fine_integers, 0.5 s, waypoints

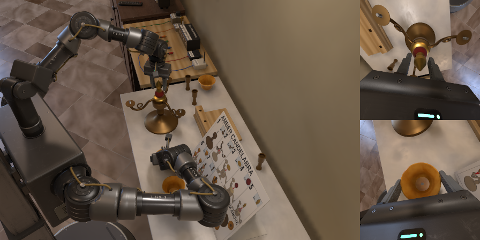R 473 -91 52, 32 55 -77, 86 -51 0, 94. L 613 132 229, 0 -1 -100, -60 80 0, 42. Base. Camera -23 -842 1215, 42 55 -72, 79 -62 -1
47327,-9070,5169,-23180,-13271,-8401,9386,61330,13161,22945,9958,-29716,108,4245,0,0,0

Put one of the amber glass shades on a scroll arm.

47664,-1749,13235,-22771,-13740,-8327,8801,59741,15721,30520,12067,-28076,692,4245,18,0,1
